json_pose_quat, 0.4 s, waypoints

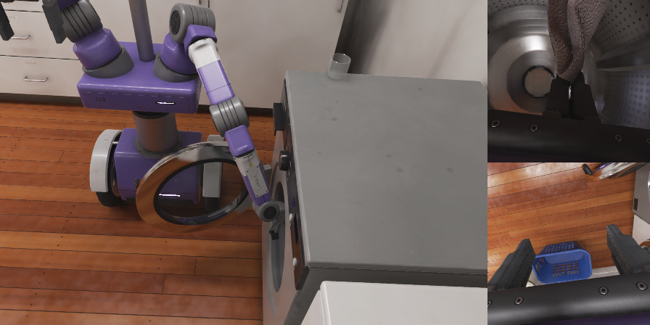R 402 -87 1039, 0 0 -100, 0 100 0, 94. L 422 619 417, -3 87 -50, -99 -8 -8, 9. Camera 1048 329 1383, -68 2 -73, -2 100 5
{"right": {"position": [0.402, -0.087, 1.039], "rotation": [0.000, 0.000, 1.000, 0.000], "gripper": 0.094}, "left": {"position": [0.422, 0.619, 0.417], "rotation": [0.365, -0.647, 0.573, 0.345], "gripper": 0.009}}

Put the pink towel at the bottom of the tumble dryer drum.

{"right": {"position": [0.402, -0.088, 1.039]}, "left": {"position": [0.445, 0.618, 0.393], "rotation": [0.396, -0.658, 0.574, 0.284], "gripper": 0.000}}
